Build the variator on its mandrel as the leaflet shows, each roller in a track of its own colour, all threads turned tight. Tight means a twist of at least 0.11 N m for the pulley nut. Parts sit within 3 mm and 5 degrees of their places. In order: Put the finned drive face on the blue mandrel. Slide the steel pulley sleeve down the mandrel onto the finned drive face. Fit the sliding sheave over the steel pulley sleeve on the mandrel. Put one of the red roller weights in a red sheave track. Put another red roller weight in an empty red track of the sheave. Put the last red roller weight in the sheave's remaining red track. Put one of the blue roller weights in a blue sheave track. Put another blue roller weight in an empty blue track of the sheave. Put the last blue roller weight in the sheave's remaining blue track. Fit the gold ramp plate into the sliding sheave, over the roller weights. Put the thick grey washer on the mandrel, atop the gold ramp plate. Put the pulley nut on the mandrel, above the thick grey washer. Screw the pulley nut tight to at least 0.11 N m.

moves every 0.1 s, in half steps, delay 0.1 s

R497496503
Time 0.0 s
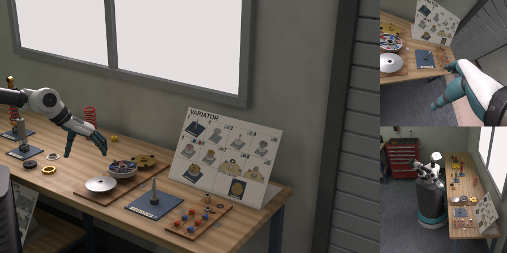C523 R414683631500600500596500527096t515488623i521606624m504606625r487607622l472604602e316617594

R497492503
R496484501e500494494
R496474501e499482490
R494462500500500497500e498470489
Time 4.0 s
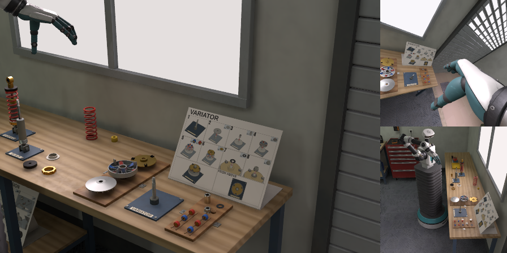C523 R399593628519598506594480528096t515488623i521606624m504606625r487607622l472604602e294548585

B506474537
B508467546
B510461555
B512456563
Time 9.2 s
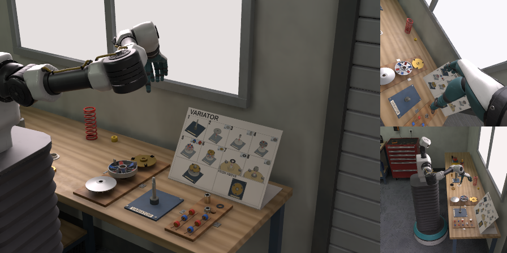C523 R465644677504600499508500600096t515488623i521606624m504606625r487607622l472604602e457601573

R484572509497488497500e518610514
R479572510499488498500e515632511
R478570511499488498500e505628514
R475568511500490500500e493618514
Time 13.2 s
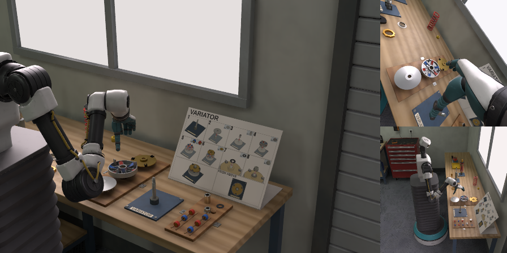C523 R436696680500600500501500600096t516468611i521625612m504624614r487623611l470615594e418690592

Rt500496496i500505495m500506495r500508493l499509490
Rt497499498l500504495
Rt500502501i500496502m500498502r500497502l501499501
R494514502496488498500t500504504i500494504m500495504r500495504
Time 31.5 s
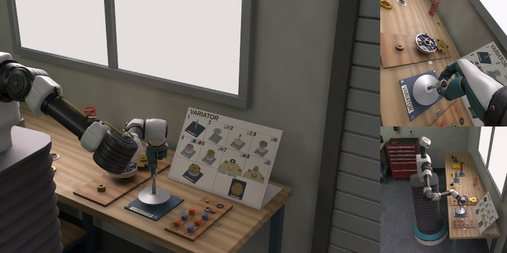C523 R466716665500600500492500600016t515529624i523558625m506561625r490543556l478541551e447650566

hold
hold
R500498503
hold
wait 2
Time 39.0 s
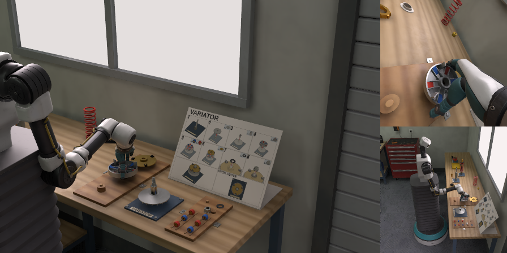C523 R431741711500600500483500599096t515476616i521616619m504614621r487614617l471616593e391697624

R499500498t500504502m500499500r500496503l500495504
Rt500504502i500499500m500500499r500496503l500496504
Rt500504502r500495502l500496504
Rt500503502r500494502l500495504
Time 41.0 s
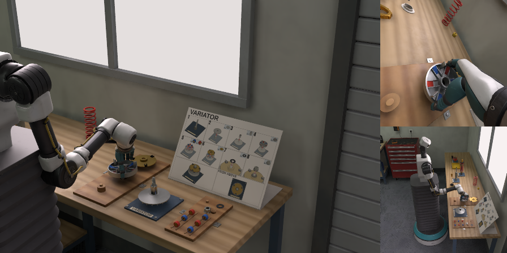C523 R431739710500600500483500599096t516487622i521615619m504614622r487609620l472603603e392697624

R533444450502508499500t498522504
R549440428502512499500
R558438417500518500500
R563442411500522500500
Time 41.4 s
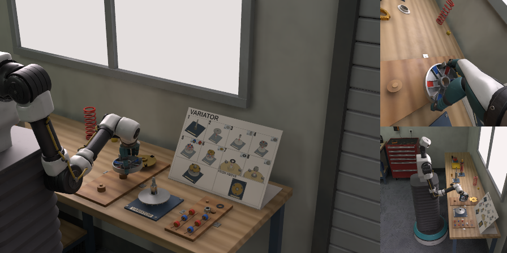C523 R440729698501600500491500600096t515486622i521614620m504613622r487609620l472603603e401697610

R563446411500524500500
R563450411500526500500
R562454413500526500500
R555464420500520500500
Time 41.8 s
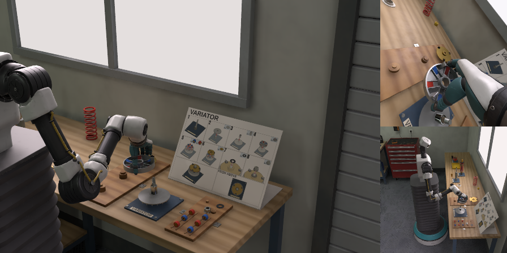C523 R453720680500600500508500600096t515486622i521614620m504613622r487609620l472603603e420687585

R550474430500516500500
R544482438500514500500
R536494450498510501500
R527508461498506501500t499523504i499488504m501492501r501495502
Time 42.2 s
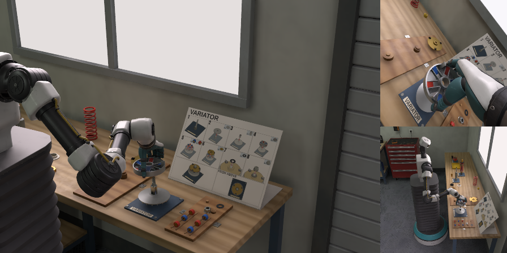C523 R462717667500600500517500598096t514486622i521614620m504613622r487609620l472603603e438663566

R516510478
R508506491
Rr501494502
R500496500499500498500
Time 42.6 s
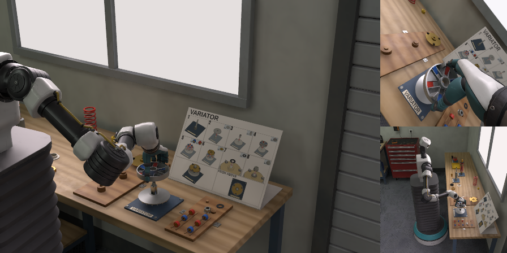C523 R465719664499600500519500598096t515486622i521614620m504613622r487609621l472604603e441657563

hold
hold
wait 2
R497496503r501493502
R497498505
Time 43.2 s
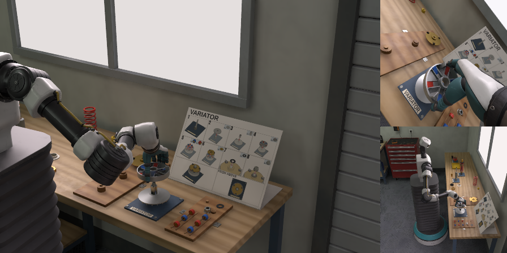C523 R465719664500600500519500598096t515486622i521614620m504613622r487608621l472604602e441657563

hold
R498496504
hold
hold
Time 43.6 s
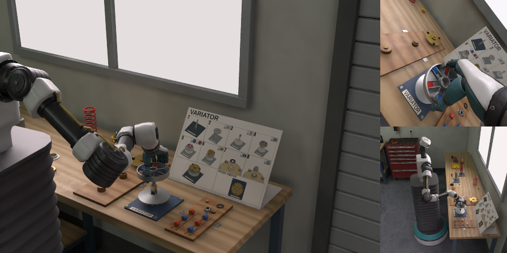C523 R465719664500600500519500598096t515486622i521614620m504613622r487608621l472604602e441658564

hold
R497508503502496499500
R498520504502494499500
R498534504500494500500
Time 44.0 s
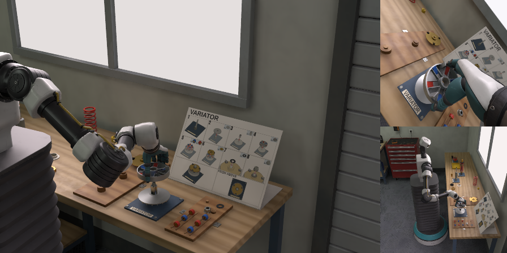C523 R465720664500600500517500599096t515486622i521614620m504613622r487608621l472604602e439661564

R500540503
R497540503
R497536503
R497534503
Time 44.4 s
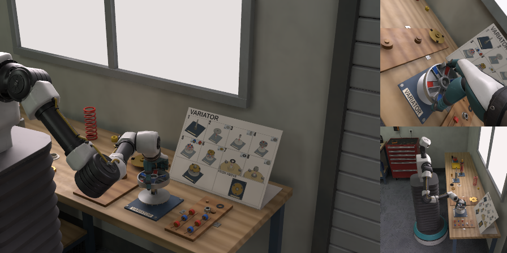C523 R465729664500600500515500599096t515486622i521614620m504613622r487608621l472604602e431672567

R497536500
R497532500
R498524501t500522504i498488504
R498510501
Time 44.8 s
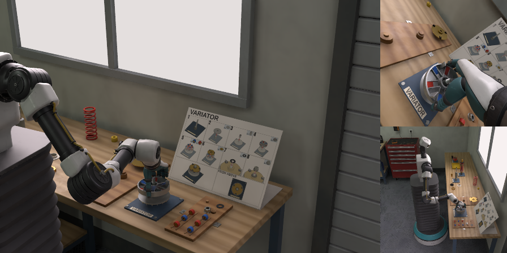C523 R465736664500600500515500599096t514486622i521614620m504613622r487608621l472605602e426677570

hold
R497498500
hold
hold
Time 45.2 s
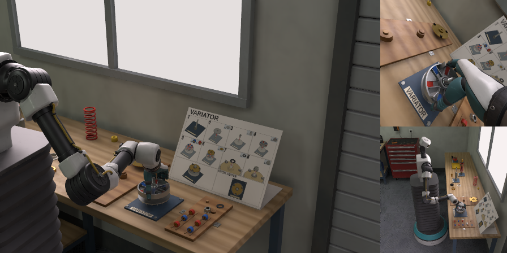C523 R465737664500600500515500599096t515486622i521614620m504613622r487608621l472605602e426678570

R498500501t499511503i499494502m501496501r501497501l500501500
Rt500499500i500500501m501500500r501500500
Rt500498499i500502499m500502499r500502499l500502499
Rt500496498i500504497m500504497r500504497l500504497
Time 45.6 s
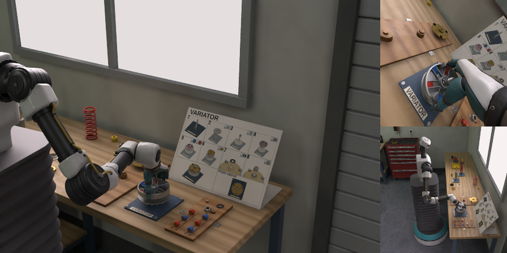C523 R465737664500600500515500599096t515483621i521616619m504614621r487609621l472606601e426678570

Rt500493496i500509493m500506495r500511493l501510492
Rt500487492i500509492m500508494r501509494l500512490
R498496501t502491494i500504497m500506496r501509494
R498492501t499495496i500499500r500505496
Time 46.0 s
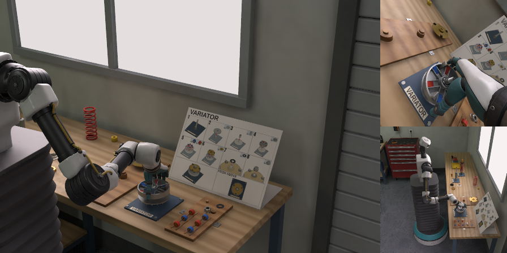C523 R465737664500600500515500599096t516472614i521624612m504622615r487619614l472617593e426678570

R498472501t500500499i500498502
R498450501t499500500
R500432500
R503428495
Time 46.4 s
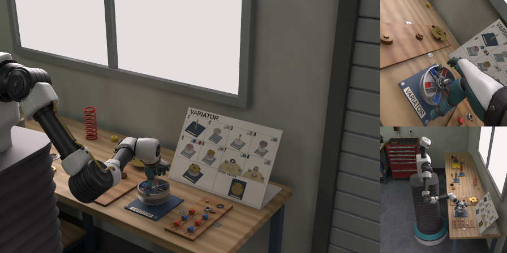C523 R465729664500600500515500599096t515472614i521622614m504622615r487623611l471619591e432671567

R510442481
R515464471
R510482478
hold
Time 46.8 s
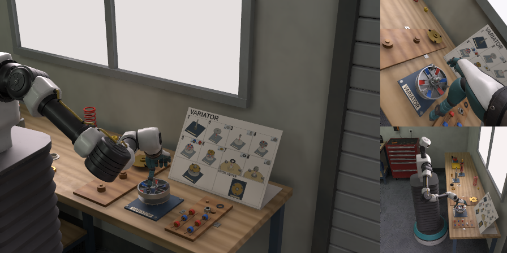C523 R467721660500600500515500599096t515471613i521622614m504622615r487623611l471619591e445649562

hold
R497498503
hold
Ri500499501m500499501
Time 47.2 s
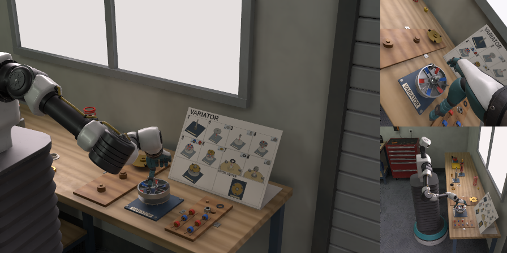C523 R467721660500600500515500599096t515471613i521622614m504622615r487623611l471619591e446648562

Rt500504503i498495504m499485503r500491504l500498502
Rt502509506i496490507m500445495r500456505l501478513
R498498501t500513508i495486508m501430474r502425481l505442511
Rt499513507i496488506m502442461r503431456l507425483
Rt501509504r504462455l506444457
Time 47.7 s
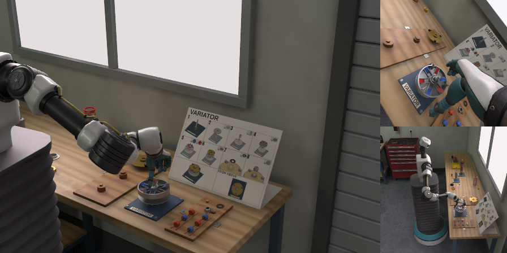C523 R467721659500600500515500599089t516481620i517611621m505560602r486561607l473579606e446648562

Rt500505502m501492484r502491475
Rm501498493l502497482
Rt499500500m501499495r500500494l501500495
Rl500501497
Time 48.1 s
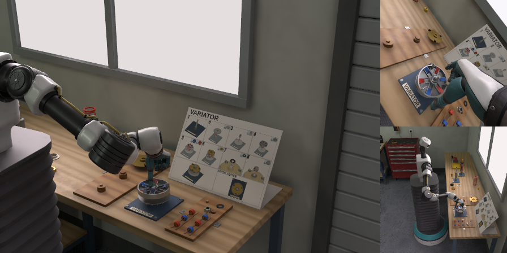C523 R467721659500600500515500599073t515488623i515606623m506544577r490540571l479538563e446648562

Rr500500497
Rr500500499
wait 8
R520500493499504496500t500515501i500483502
R543506479496508490500t500516501i500481502
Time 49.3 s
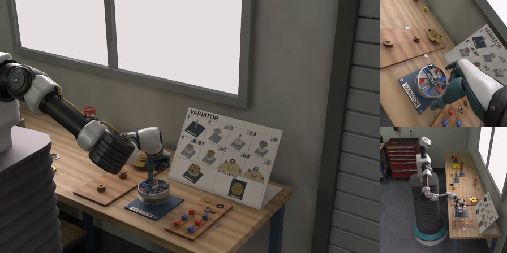C523 R467721659500600500515500599072t515488623i515606623m507544575r490540566l478539560e446647562

R561520460490518479500t500515501i500484501
R563534445486528469500t500512500i500488500
R551544434484536461500t500514500i500488500
R536546429482536455500t500513500i500488500
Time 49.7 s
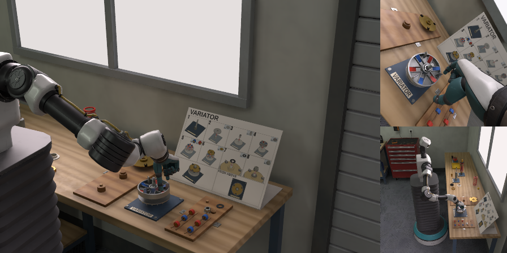C523 R480726651515599492529503596041t515508625i515584625m507544575r490540566l478539560e441652558

R518550423482536455500t500511500i500488500
R507554420483536456500t500509500i500489500
R495554427485530465500t500509500i500495500
R489546445490520477500t500499500
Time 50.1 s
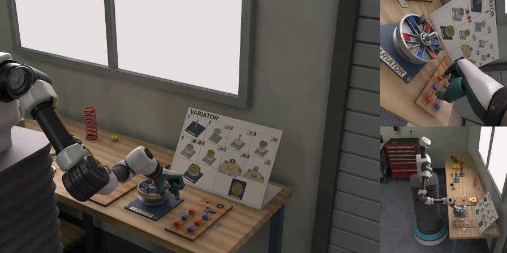C523 R484736635538589475552501585020t515521625i515569626m507544575r490540566l478539560e420671556

R491530468494510487500t501507498i501490498m500500498r500500499l501500499
R497512487t500503500i500498500m500500499r500499500l501500500
R499502498t501511498i501491498m500500499r500500499l500500499
Rt499501501i499504501m500500501r500500501l500499500
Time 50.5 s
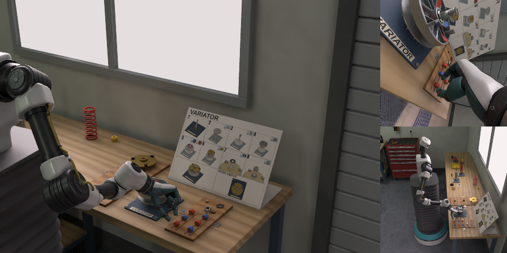C523 R483741628543585470558500582012t515527624i516564625m507544573r490540566l479539559e415674555

hold
Rl500500501
Rt500498500
R503504500t500506500i500495500
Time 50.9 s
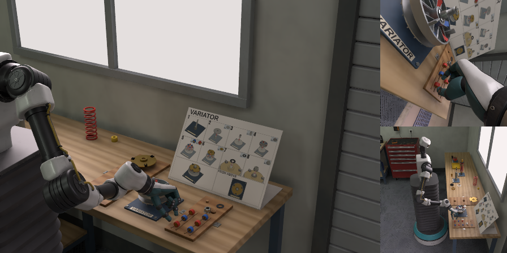C523 R483742628543585470558500582013t515528625i515567626m507544574r490540567l479539560e414674555

R509514495r500500499
R512522492i500494500
R513524494t500505500i501494500
R510518496t500505500i501494500
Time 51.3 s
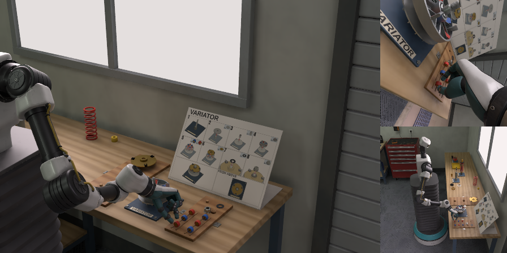C523 R485745627543585469558500582004t515533625i515561626m507544574r490540566l478539560e414676557

Rt500505500i501494500
Rt500503499i500496499l501500499
Rt501507497i501493497m500500498r500500498l501500498
Rt502512495i502489495m500500497r500500497l501500497
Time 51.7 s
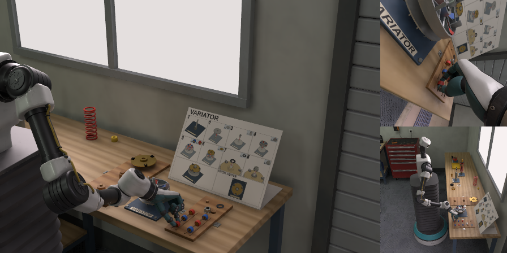C523 R486747626543585470558500582002t515535625i516558626m507544574r490540566l479539560e414676557

Rm500500497r500500497
R498484504i502488496m500500497r500500497l501500497
R498462507t501511497m500500497r500500497
R491436524507502508500m500500497r500500497l500500498
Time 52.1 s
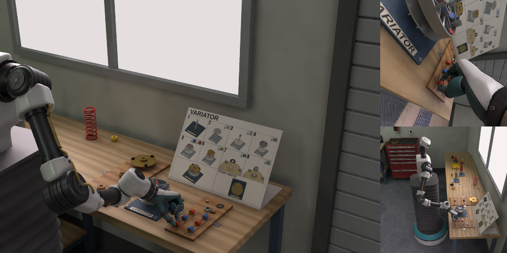C523 R486745626543585470558500582000t515536624i516558625m507544571r490540562l479539556e416674556

R483420547514502519500m500500497r500500497l500500498
R473418572522500531500
R467426590527498540500i502489496m500500497r500501497l500501498
R462440600528500544500
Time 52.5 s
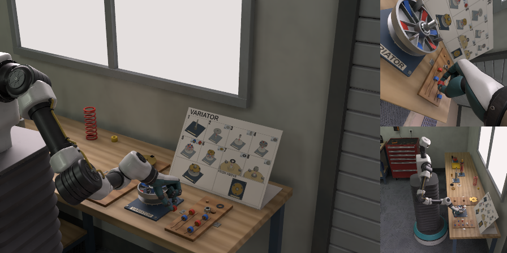C523 R482731636530593479558499581000t515535624i516557625m507544567r490540559l479539554e431661554

R460452607530500543500m500500497l500501498
R462470597526500536500
R469488577518500524500m500501498r499501499l500501499
R480500550509500513500
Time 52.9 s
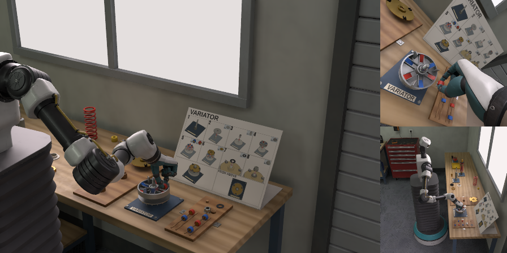C523 R474724656504600497558500582000t515536624i516557625m507544564r491541557l479540552e433667562

R487502527
Rt502512496m500500499r500502499l500501499
R498498504500500500500
hold
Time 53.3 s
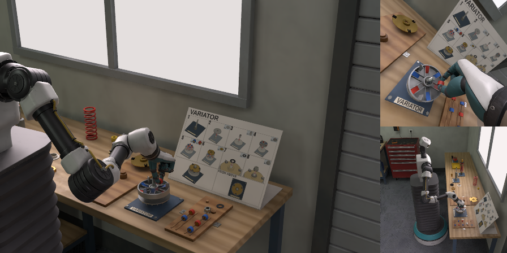C523 R472724661500600500558500582001t515536624i516557625m507545563r490542556l478542551e430672566

hold
R498498501
R498500501
R497504503500504500500
R497512503500506500500
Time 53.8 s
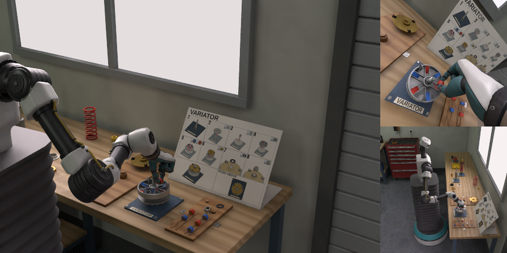C523 R472725661500600500558500581000t515536624i516558626m507545563r490543556l478542551e429673566

R497518503
R497522503500502500500
R497522503
R498522501
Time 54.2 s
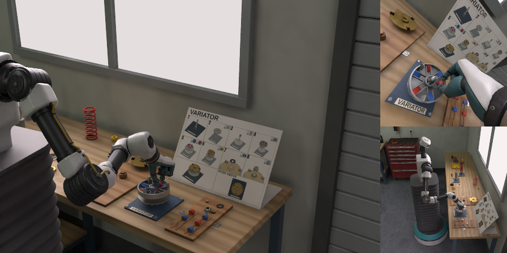C523 R471729661500600500560500580000t515536624i516558626m507545563r490543556l478542551e424678568

R498522501
R498520501
R498512501
R498504501
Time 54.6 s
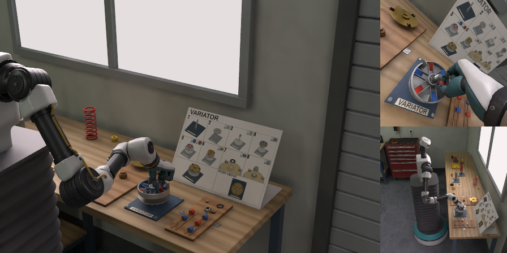C523 R471733661500600500560500580000t515536624i516558625m507545563r490543556l478542551e421680569

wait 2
R498498501
Rt501506498i500494498
Rt499500500i500499500
Rt500498500i500502500
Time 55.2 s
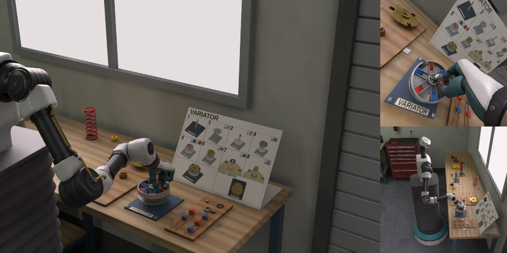C523 R471733661500600500560500580001t515535624i516558626m507545563r490543556l478542551e421680570

Rt500496500i500504500
Rt501492500i500509500m500500502r500499502l500499501
Ri499509500m500497504r500496504l501497503
R498486501t500495500i499505500m500500505r500499505l500499504
